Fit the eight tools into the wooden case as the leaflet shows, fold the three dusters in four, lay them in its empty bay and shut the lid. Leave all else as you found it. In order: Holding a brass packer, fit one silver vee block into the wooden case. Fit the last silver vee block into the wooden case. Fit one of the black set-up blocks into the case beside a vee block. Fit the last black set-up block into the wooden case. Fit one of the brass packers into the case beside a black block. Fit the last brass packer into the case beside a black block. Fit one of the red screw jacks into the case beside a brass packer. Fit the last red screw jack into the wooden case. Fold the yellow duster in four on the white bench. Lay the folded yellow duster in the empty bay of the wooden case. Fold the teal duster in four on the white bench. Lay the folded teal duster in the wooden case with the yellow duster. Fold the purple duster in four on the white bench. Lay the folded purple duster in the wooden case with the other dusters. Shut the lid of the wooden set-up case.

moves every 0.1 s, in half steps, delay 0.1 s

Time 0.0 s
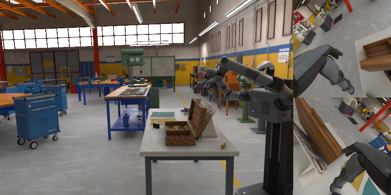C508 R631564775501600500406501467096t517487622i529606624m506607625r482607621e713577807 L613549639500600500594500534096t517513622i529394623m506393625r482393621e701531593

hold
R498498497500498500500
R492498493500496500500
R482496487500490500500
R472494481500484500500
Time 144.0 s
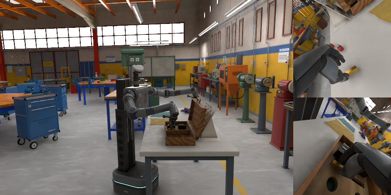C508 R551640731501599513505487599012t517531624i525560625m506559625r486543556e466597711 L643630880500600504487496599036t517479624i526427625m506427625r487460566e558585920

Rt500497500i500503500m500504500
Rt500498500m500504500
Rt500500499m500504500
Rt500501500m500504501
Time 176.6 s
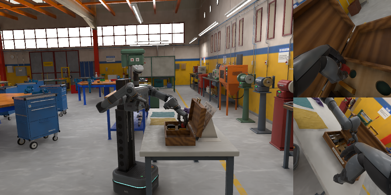C508 R485590702501600500593499536059t517509624i527585625m506585625r487540567e396584728 L575627717505600495428507569023t517473623i525434625m506432624r486457556e557588828

L500518500
L500512500
hold
hold
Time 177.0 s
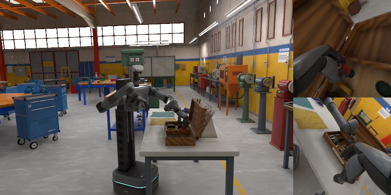C508 R485590702501600500593499536059t517509624i527585625m506585625r487540567e396584728 L575631717505600495428507569023t517473623i525434625m506432624r486457556e556590828

L498498501
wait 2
L500500500
L498504501
L497508502
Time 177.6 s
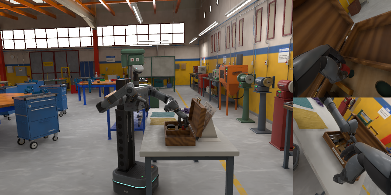C508 R485590702501600500593499536059t517509624i527585625m506585625r487540567e396584728 L575632717505600495428507569023t517473623i525434625m506432624r486457556e556590828

L497512502
L497514500
L496514501
L497510502
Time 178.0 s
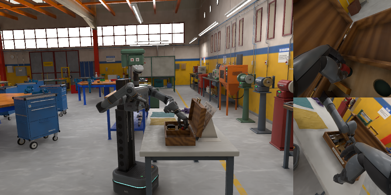C508 R485590702501600500593499536059t517509624i527585625m506585625r487540567e396584728 L575635717504600495428507569023t517473623i525434625m506432624r486457556e556591828

L500506503502500499500
hold
L500498500
hold
hold
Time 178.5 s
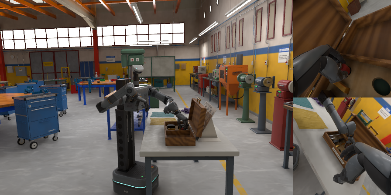C508 R485590702501600500593499536059t517509624i527585625m506585625r487540567e396584728 L574636717505600495428507569023t517473623i525434625m506432624r486457556e555592828

L500500500
L500502500
L498504501
L498506501
L498506501
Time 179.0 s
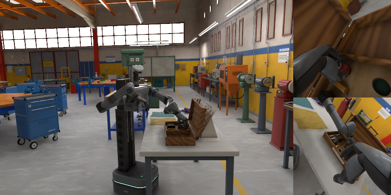C508 R485590702501600500593499536059t517509624i527585625m506585625r487540567e396584728 L574637717505600495428507569023t517473623i525434625m506432624r486457556e555592828

hold
L500500500e503494500
hold
hold
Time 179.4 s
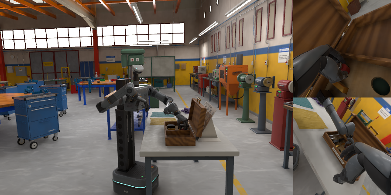C508 R485590702501600500593499536059t517509624i527585625m506585625r487540567e396584728 L574638717505600495428507569023t517473623i525434625m506432624r486457556e555592828

hold
L500500500
hold
L498504501
L500504503
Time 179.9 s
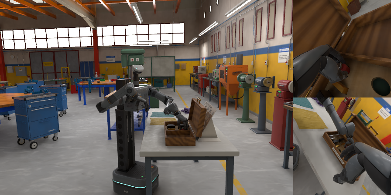C508 R485590702501600500593499536059t517509624i527585625m506585625r487540567e396584728 L574638717505600495428507569023t517473623i525434625m506432624r486457556e555592828

L498504501
L500502500
hold
hold
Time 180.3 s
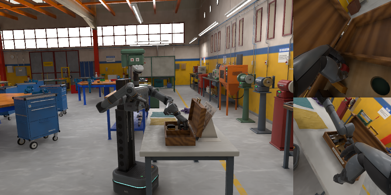C508 R485590702501600500593499536059t517509624i527585625m506585625r487540567e396584728 L574639717505600495428507569023t517473623i525434625m506432624r486457556e555593828

hold
L501500502t502487497i500506498m500506498
Lt501500500i500501500m500501500
Lt500501500i500499500m500499500
L498498501t500501500i500499500m500498500
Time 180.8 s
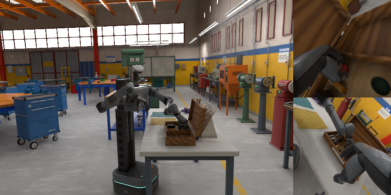C508 R485590702501600500593499536059t517509624i527585625m506585625r487540567e396584728 L575640717505600495428507569026t517475624i525433625m506432624r486457556e555593828

Lt499501500i500498500m500498500
Lt500502500i500497500m500498500
Lt500506500i501493500m500495500r500501504
Lt500505500i501495500r500501505
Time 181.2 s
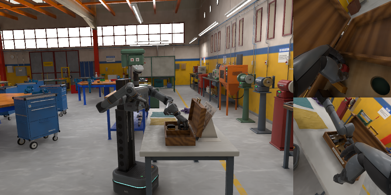C508 R485590702501600500593499536059t517509624i527585625m506585625r487540567e396584728 L574639717505600495428507569030t517476624i526431625m506429624r486457556e555593828

Lm500498500r500501505
Lt500501500r500501506
Lr500501505
Lr500501504
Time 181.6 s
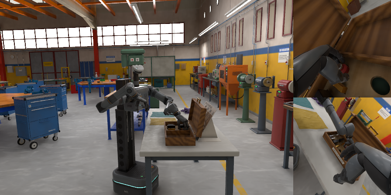C508 R485590702501600500593499536059t517509624i527585625m506585625r487540567e396584728 L574639717505600495428507569038t517480624i526426625m506426624r487459563e555593828

hold
Lr500500501
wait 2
L500494500t500501500i500499500m500499500
L500486500
L498478501
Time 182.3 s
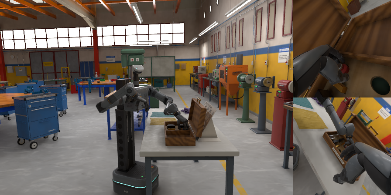C508 R485590702501600500593499536059t517509624i527585625m506585625r487540567e396584728 L574639717505600495428507569038t517481624i526426625m506426624r487460566e555593828

L497470500
L497466500
L498464501
L498466501
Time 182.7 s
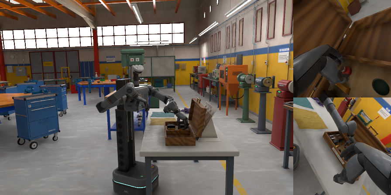C508 R485590702501600500593499536059t517509624i527585625m506585625r487540567e396584728 L574633717505600495428507569040t517481624i526425625m506425624r487460566e556591828

L497468500
L497474500
L498484501
L500492500
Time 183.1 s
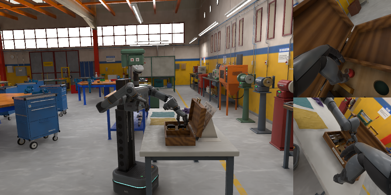C508 R485590702501600500593499536059t517509624i527585625m506585625r487540567e396584728 L573627717505600495428507569040t517481624i526425625m506425624r487460566e557588828

hold
hold
hold
L497496505t500505500i501495500m500495500
L493492511
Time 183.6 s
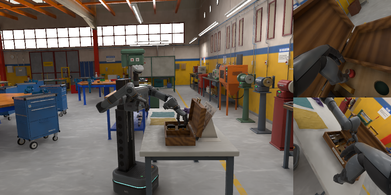C508 R485590702501600500593499536059t517509624i527585625m506585625r487540567e396584728 L574626717505600495428507569040t517481624i526425625m506425624r487460566e557588828

L489484522e517494518
L485478530
L480472539
L476468547
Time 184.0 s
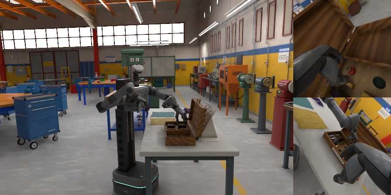C508 R485590702501600500593499536059t517509624i527585625m506585625r487540567e396584728 L571622721505600495428507569049t517486624i527421625m506420625r487460566e560587831

L478466559
L481468569
L486472582501498502500
L491476594
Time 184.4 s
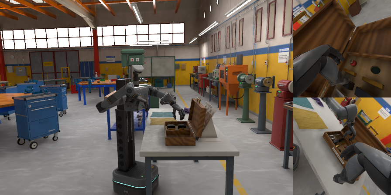C508 R485590702501600500593499536059t517509624i527585625m506585625r487540567e396584728 L567616733505600495428508569049t517486624i527420625m506420625r487460566e565589841

L495480603503496500500e526510581
L500484610e523508587
L503486613501496502500e516510594
L506488613501496502500
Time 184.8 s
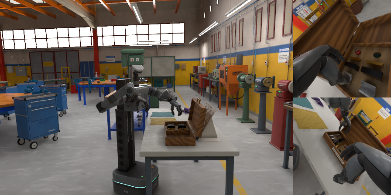C508 R485590702501600500593499536059t517509624i527585625m506585625r487540567e396584728 L565611755505600495426508567049t517486624i527420625m506420625r487460566e571592858

L518490609503496500500
L529494604503496500500
L544496598503496500500
L558500592503494500500
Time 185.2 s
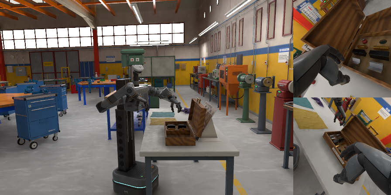C508 R485590702501600500593499536059t517509624i527585625m506585625r487540567e396584728 L569609778505600495424507565049t517486624i527420625m506420625r487460566e571594879

L569502586501494502500e480484603
L576504583500494500500e474478600
L580506582
L581506579502496499500
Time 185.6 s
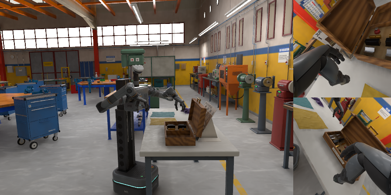C508 R485590702501600500593499536059t517509624i527585625m506585625r487540567e396584728 L583609797505600495422507562049t517486624i527420625m506420625r487460566e567591901

L581506573500494500500
L581510563500494500500
L583514549
L584516538502496499500
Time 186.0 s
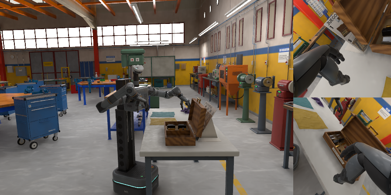C508 R485590702501600500593499536059t517509624i527585625m506585625r487540567e396584728 L600611812505600495420507559049t517486624i527420625m506420625r487460566e560587916

L584518525
L582524514500498500500
L583524508500498500500
L583524505
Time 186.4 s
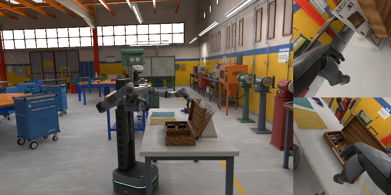C508 R485590702501600500593499536059t517509624i527585625m506585625r487540567e396584728 L618615818505600496419506558049t517486624i527420625m506420625r487460566e560587916

L583524505499498498500
L583524505499498498500
L585524507
L583524505e520500461
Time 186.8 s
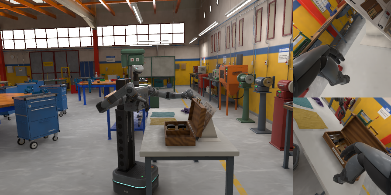C508 R485590702501600500593499536059t517509624i527585625m506585625r487540567e396584728 L637620819505600496418506557049t517486624i527420625m506420625r487460566e564589909

L581524505499498498500
L578522505
L565520505502498499500
L552514504
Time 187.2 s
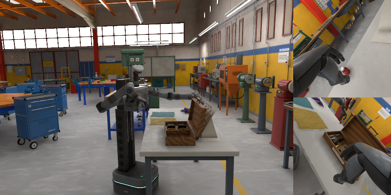C508 R485590702501600500593499536059t517509624i527585625m506585625r487540567e396584728 L654626821505600496417507556049t517486624i527420625m506420625r487460566e568590900

L537510501
L524506501499498498500
hold
hold
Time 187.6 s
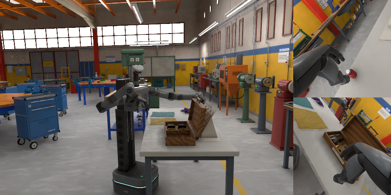C508 R485590702501600500593499536059t517509624i527585625m506585625r487540567e396584728 L663628821505600496417506555049t517486624i527420625m506420625r487460566e570590893

hold
L502504499t500499500i500501500m500501500
L502510499
L502518499
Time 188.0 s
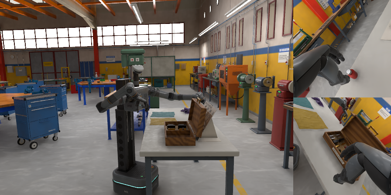C508 R485590702501600500593499536059t517509624i527585625m506585625r487540567e396584728 L663628821506600496417507555049t517486623i527421625m506420625r487460566e570590893

L503526500
L502532499t500499500i500501500m500501500
L500536500
L500538500
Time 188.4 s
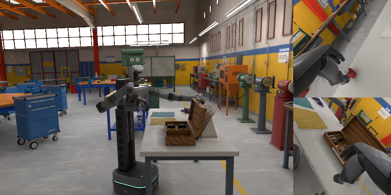C508 R485590702501600500593499536059t517509624i527585625m506585625r487540567e396584728 L664634821506600496417507555048t517485624i526421625m506421625r487460566e570592892

L500536500
L500530500
L500524503
L500518500
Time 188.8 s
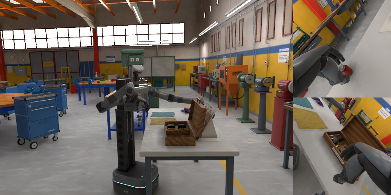C508 R485590702501600500593499536059t517509624i527585625m506585625r487540567e396584728 L664641821506600496417507555046t517485624i526422625m506422625r487460566e569595891

L500512500
hold
hold
L500500500
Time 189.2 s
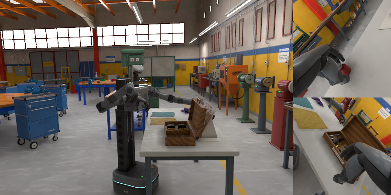C508 R485590702501600500593499536059t517509624i527585625m506585625r487540567e396584728 L664644821506600496417507555046t517485624i526422625m506422625r487460566e569596890

hold
Lt500497500i500503500m500503500
Lt500495500i500505500m500505500
Li500505500m500505500
Lt500496500i499506500m500505500
Lt500496500i499506500m500505500
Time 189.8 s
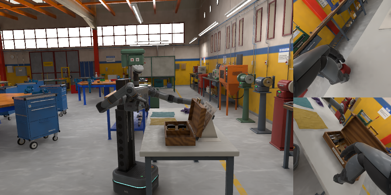C508 R485590702501600500593499536059t517509624i527585625m506585625r487540567e396584728 L664644821506600496417507555037t517480624i526427625m506427624r487460566e569596890

Lt500496500i499506500m500505500
Lt500496500i499506500m500505500
Lt500496500i499506500m500505500
Lt500501500i500501500m500505500
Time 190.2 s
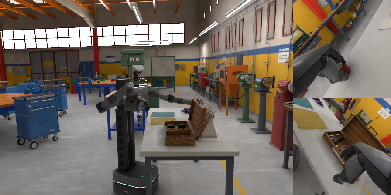C508 R485590702501600500593499536059t517509624i527585625m506585625r487540567e396584728 L664644821506600496417507555028t517477624i525433625m506433625r487460566e569596890

Lt500499500i500503499m500501500
Lt501489497i499507498m500504498r500500499
Lt502478495i499511497m500507497r500500497
Lt502475493i499512496m500509496
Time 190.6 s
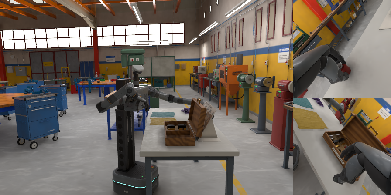C508 R485590702501600500593499536059t517509624i527585625m506585625r487540567e396584728 L664644821506600496417507555025t517476623i525435625m506435624r487460566e569596890

Li499513496m500510496r500500497
Lt503476493i499514496m500511496r500500497
hold
Lr500500497
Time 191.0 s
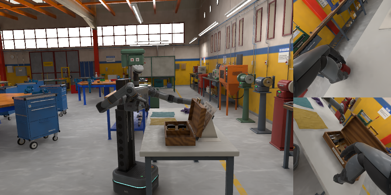C508 R485590702501600500593499536059t517509624i527585625m506585625r487540567e396584728 L664644821506600496417507555024t516475623i525435625m506435624r487459562e569596890

L500498500
L500494500r500500497
L500486500
L500472500
L498462501t504473491i499514495m500511495r500499499
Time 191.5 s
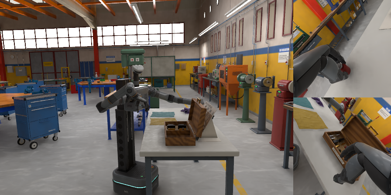C508 R485590702501600500593499536059t517509624i527585625m506585625r487540567e396584728 L664643821506600496417507555024t516475624i525436625m506435624r487459558e569595890

L497450500
L497442500r500499499
L489440499i499515495r500499499
L475444497500502500500e500478526
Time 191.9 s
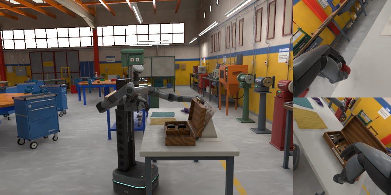C508 R485590702501600500593499536059t517509624i527585625m506585625r487540567e396584728 L664633821506600496417507555023t516475623i525435625m506435624r487459557e570592892

L458452498e493484536
L439458497500502500500e488486546
L419468495e481490553
L405472494500504500500e475496556
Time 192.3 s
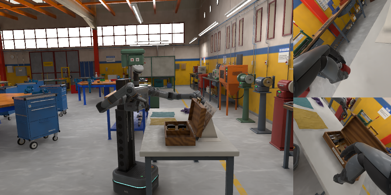C508 R485590702501600500593499536059t517509624i527585625m506585625r487540567e396584728 L655623821506600496417507556023t516475623i525435625m506435624r487458557e568589899

L398476494e474496554
L394476495501504502500
L393478494
L394478492500504503500
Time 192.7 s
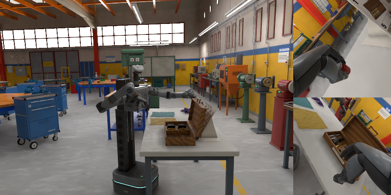C508 R485590702501600500593499536059t517509624i527585625m506585625r487540567e396584728 L631617819506600496419507558023t516475623i525435625m506435624r487458557e562587914

L393478491
L394478489501504502500
L397482483501504502500
L402486473498504501500
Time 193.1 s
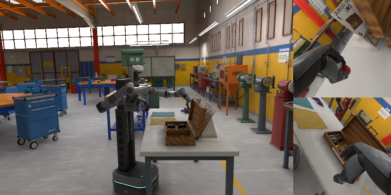C508 R485590702501600500593499536059t517509624i527585625m506585625r487540567e396584728 L611613818506600496420507560023t516475623i525435625m506435624r487458557e558585919

L408488458498506501500
L412492447501506502500
L418494435501506502500
L423496426500506500500
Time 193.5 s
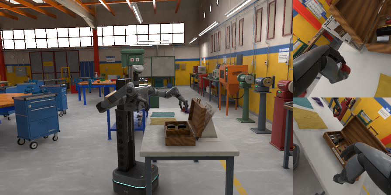C508 R485590702501600500593499536059t517509624i527585625m506585625r487540567e396584728 L591611810506600496422507562023t517475623i525435625m506435624r487458557e560587915

L423498423500506500500e536522417
L423498423498506501500e533518413
L425498425498506501500e528516406
L429500424500506500500e523514400
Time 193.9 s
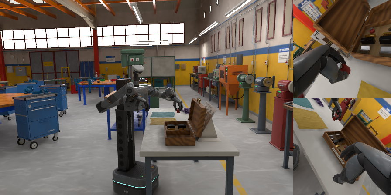C508 R485590702501600500593499536059t517509624i527585625m506585625r487540567e396584728 L574610793505600495425507566023t517475623i525435625m506435624r487458557e568593898

L436502420500506500500e516510398
L446504416498506501500e508506401
L457504411498506501500e502500403
L466506409500506500500
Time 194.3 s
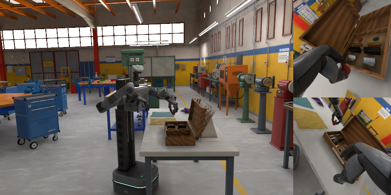C508 R485590702501600500593499536059t517509624i527585625m506585625r487540567e396584728 L559611774505600495428507569023t517475623i525435625m506435624r487458557e571595871

L478508408500504500500
L484510403498504501500
L487510403498506501500
L488510405497506500500
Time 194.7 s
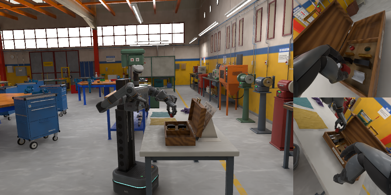C508 R485590702501600500593499536059t517509624i527585625m506585625r487540567e396584728 L555613756505600496430506571023t517475623i525435625m506435624r487458557e570594856

L488510405497504500500e477482426
L489512409498504501500e474480429
L492516419498504501500e473486440
L492522429497504500500
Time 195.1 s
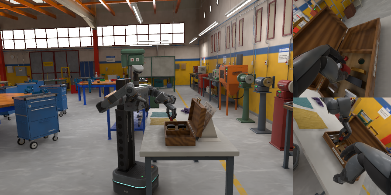C508 R485590702501600500593499536059t517509624i527585625m506585625r487540567e396584728 L552616735504600496433506574023t517475623i525435625m506435624r487458557e564590840

L495528443
L499532454
L499536467
L503536478
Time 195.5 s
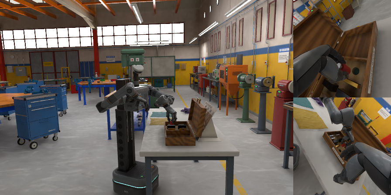C508 R485590702501600500593499536059t517509624i527585625m506585625r487540567e396584728 L550622722505600495434507575023t517475623i525435625m506435624r487458557e558590830

L503536488
L501534492
L500528497
L500522500
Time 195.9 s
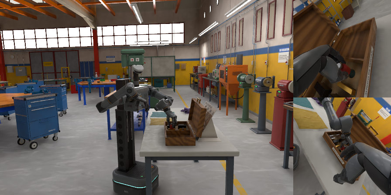C508 R485590702501600500593499536059t517509624i527585625m506585625r487540567e396584728 L550630718504600495434507575023t517475623i525435625m506435624r487458557e555592828

L500514500
L500508500
hold
hold
